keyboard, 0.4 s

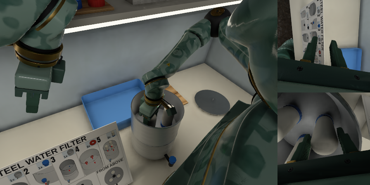R 66 545 405, 1 100 1, -56 1 -83, 56. L -219 263 241, -42 91 -3, -26 -9 96, 28. Base. Camera 784, 2 69 72, 100 -3 0

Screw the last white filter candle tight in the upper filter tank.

R> r1 q5 x13
